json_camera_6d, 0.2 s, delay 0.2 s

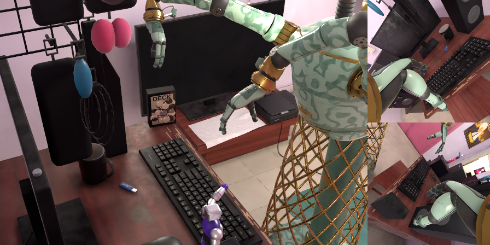R -89 -201 1358, -19 84 51, 28 55 -79, 62, tips 13 2 105, 18 77 106, 3 77 105. L 144 3 1117, 1 82 57, 90 -26 36, 81, tips 13 10 103, 18 -89 104, 3 -89 105. Camera 861, -1 -82 -57
{"right": {"position": [-0.089, -0.201, 1.358], "rotation": [0.941, 0.012, 0.338, 0.277, 0.546, -0.791], "gripper": 0.062, "thumb": [0.013, 0.002, 0.105], "index": [0.018, 0.077, 0.106], "middle": [0.003, 0.077, 0.105]}, "left": {"position": [0.144, 0.003, 1.117], "rotation": [-0.441, -0.511, 0.738, 0.898, -0.258, 0.358], "gripper": 0.081, "thumb": [0.013, 0.010, 0.103], "index": [0.018, -0.089, 0.104], "middle": [0.003, -0.089, 0.105]}}

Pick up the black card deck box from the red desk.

{"right": {"position": [-0.089, -0.167, 1.382], "rotation": [0.942, 0.012, 0.336, 0.276, 0.545, -0.792], "gripper": 0.062, "thumb": [0.013, 0.002, 0.105], "index": [0.018, 0.077, 0.106], "middle": [0.003, 0.077, 0.105]}, "left": {"position": [0.144, 0.035, 1.141], "rotation": [-0.441, -0.511, 0.738, 0.898, -0.257, 0.358], "gripper": 0.081, "thumb": [0.013, 0.010, 0.103], "index": [0.018, -0.089, 0.104], "middle": [0.003, -0.089, 0.105]}}
